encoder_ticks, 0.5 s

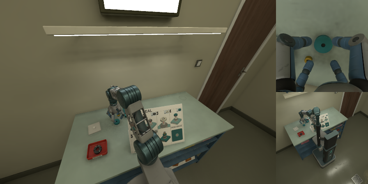R joints -5 -13 29 94 0 57 -47, 623 142 70, 0 0 -100, 42 91 0, 70, tips 0 -45 157, 44 0 157, 0 45 157, -45 0 157. Torso joints 586. Base. Camera 24 135 727, 79 -26 -56, -32 -95 0
1992,1902,2379,3122,2048,2691,1510,70,0,-45,157,44,0,157,0,45,157,-45,0,157,586,0,0,2048

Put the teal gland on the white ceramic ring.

1991,1899,2398,3138,2048,2655,1514,70,0,-44,157,45,0,157,0,45,157,-44,0,157,586,0,0,2048
